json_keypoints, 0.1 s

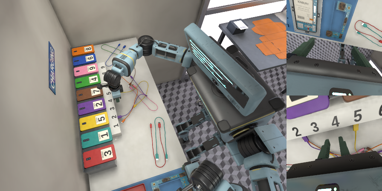R 565 -279 932, 1 1 -100, -1 -100 -1, 27. L 367 298 1092, 1 1 -100, -2 -100 -1, 110. Base. Camera 566 299 1857, -15 -51 -85, -96 29 0
{"right": {"points": [563.6, -280.3, 1052.2, 565.1, -255.7, 932.4, 564.5, -302.4, 931.9]}, "left": {"points": [366.6, 296.8, 1212.0, 366.3, 233.4, 1091.2, 368.5, 363.4, 1092.9]}, "base": [0.0, 0.0, 0.000]}

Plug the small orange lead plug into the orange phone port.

{"right": {"points": [563.1, -228.9, 1053.4, 563.9, -203.9, 933.7, 563.3, -250.6, 933.1]}, "left": {"points": [366.8, 296.7, 1212.4, 366.7, 233.2, 1091.5, 368.8, 363.2, 1093.2]}, "base": [0.1, 0.0, 0.000]}
